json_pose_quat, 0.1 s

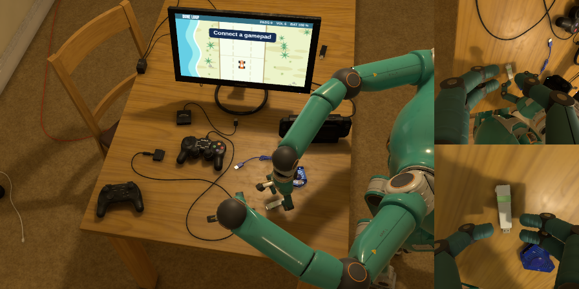R 435 257 782, 0 0 -100, 70 -72 0, 31, tips 0 -25 129, 12 23 131, -12 23 131. L 501 407 917, 5 -45 -89, 46 -79 42, 20, tips 0 20 145, 12 -18 147, -12 -18 147. Base. Camera 293 927 2097, 26 -50 -83, -92 -38 -6
{"right": {"position": [0.435, 0.257, 0.782], "rotation": [0.001, -0.926, -0.377, 0.001], "gripper": 0.031, "thumb": [0.000, -0.025, 0.129], "index": [0.012, 0.023, 0.131], "middle": [-0.012, 0.023, 0.131]}, "left": {"position": [0.501, 0.407, 0.917], "rotation": [0.228, 0.944, 0.235, -0.032], "gripper": 0.020, "thumb": [0.000, 0.020, 0.145], "index": [0.012, -0.018, 0.147], "middle": [-0.012, -0.018, 0.147]}, "base": [0.000, 0.000, 0.000]}

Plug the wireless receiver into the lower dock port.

{"right": {"position": [0.437, 0.263, 0.760], "rotation": [0.001, -0.925, -0.381, 0.001]}, "left": {"thumb": [0.000, 0.020, 0.146], "index": [0.012, -0.018, 0.146], "middle": [-0.012, -0.018, 0.146]}}
